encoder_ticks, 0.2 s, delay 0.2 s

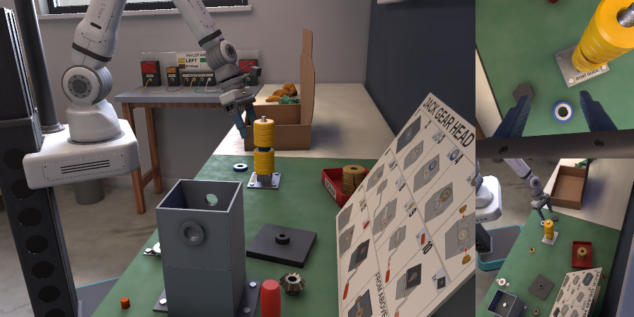R joints 22 20 130 -57 17 -100, 468 -225 115, 22 -35 -91, -76 -65 6, 64. Torso joints 487. Camera 67 -1211 421, 32 88 -34, 93 -36 -4
2301,2274,3533,1398,2237,911,64,487

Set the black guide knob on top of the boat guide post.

2310,2358,3400,1921,2346,322,64,487
